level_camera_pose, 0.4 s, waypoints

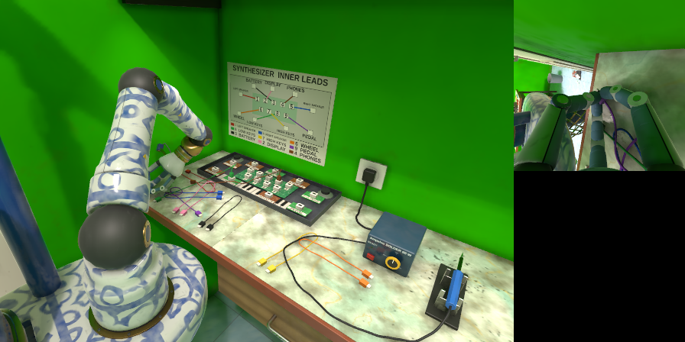R -351 521 833, -70 65 -30, 60 76 26, 4, tips 0 -6 142, 12 3 145, -12 2 145. Base. Camera 1427, 1 47 88, 100 -3 0
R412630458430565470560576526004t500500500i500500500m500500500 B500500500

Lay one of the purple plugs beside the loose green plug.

R412633458428565475561576522002t500499500i500501500m499500500
